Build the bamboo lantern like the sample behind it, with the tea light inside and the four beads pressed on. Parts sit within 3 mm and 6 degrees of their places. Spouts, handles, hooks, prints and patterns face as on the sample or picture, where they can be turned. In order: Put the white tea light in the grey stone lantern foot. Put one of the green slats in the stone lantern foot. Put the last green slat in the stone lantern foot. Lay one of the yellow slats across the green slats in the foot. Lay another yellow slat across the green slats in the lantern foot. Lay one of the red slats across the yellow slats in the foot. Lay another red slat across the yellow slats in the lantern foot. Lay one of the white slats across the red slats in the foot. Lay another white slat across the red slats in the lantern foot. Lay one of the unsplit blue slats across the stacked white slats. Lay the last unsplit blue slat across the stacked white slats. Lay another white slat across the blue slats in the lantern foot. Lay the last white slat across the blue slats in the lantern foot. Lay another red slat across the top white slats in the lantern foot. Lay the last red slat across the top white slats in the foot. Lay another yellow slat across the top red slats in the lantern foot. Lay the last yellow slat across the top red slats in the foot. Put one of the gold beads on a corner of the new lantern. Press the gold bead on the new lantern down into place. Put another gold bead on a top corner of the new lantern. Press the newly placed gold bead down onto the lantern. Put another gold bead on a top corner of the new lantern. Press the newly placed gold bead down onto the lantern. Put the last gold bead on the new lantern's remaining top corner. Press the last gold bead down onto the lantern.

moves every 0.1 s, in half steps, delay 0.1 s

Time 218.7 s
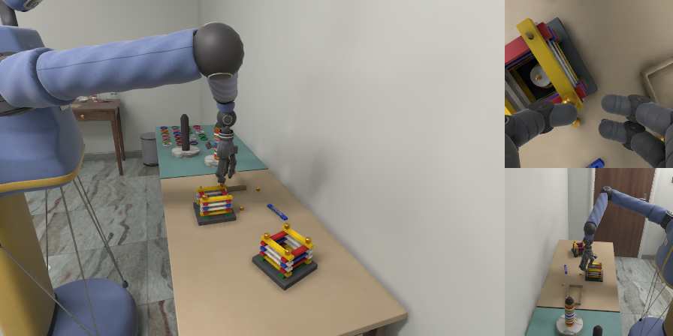C523 R479627521499600498523502597024t500475663i515522660m485522660e479500422

R571510573t500501498e508514564
R577532578t500503494e510530577
R579546577e508540586
R581548576t500501496e505544588
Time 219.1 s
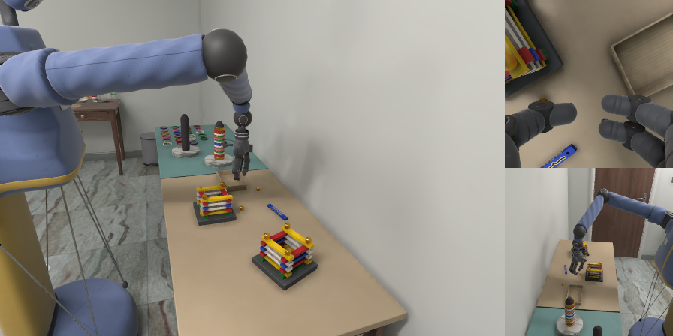C523 R495632536499600499524501597023t500476661i515522660m485522660e480502436

R580546575e501546590
R575544571e497542590
R556534557
R538520540
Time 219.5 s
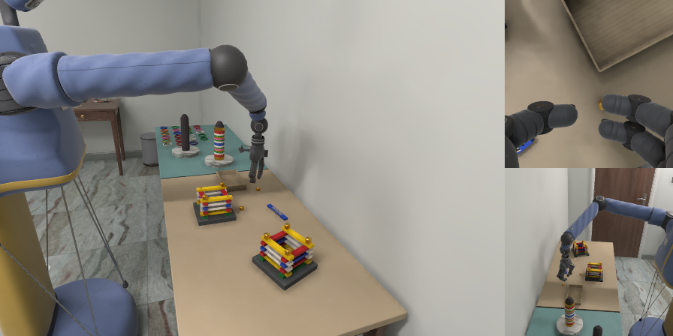C523 R512642551498600499524501597023t500476658i515522660m485522660e480511455

R518510517
R505502504
hold
hold
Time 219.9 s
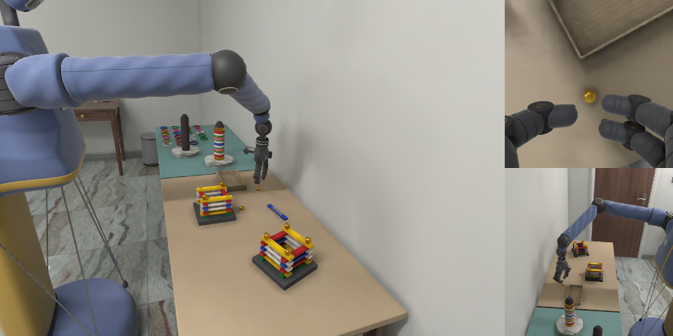C523 R516644555499600500523501597023t500476658i515522660m485522660e480514462

R497518499
R496538498
R495552496
R496552498e500538512
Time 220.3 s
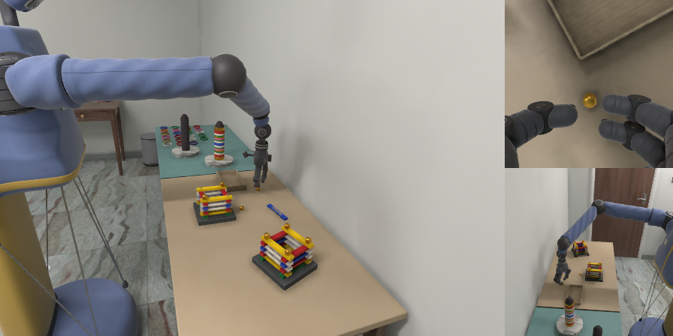C523 R516649554500600499523501597023t500476658i515522660m485522660e480517462

R496540501e501528509
R496524501e500524507
R497508502e501512504
hold
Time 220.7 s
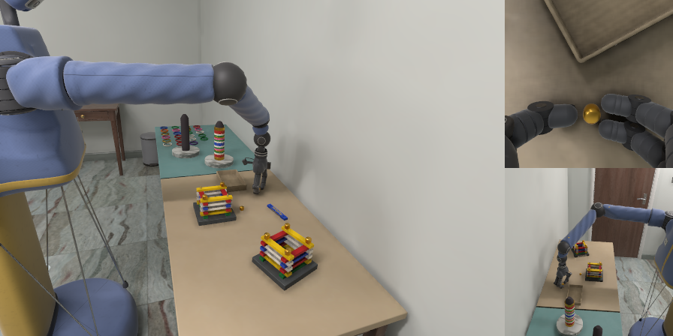C523 R516658554500600500523500597023t500476658i515522660m485522660e480522463

R498498501
hold
Rt500504500i500496500m500496500
Rt500505500i500495500
Rm500495500
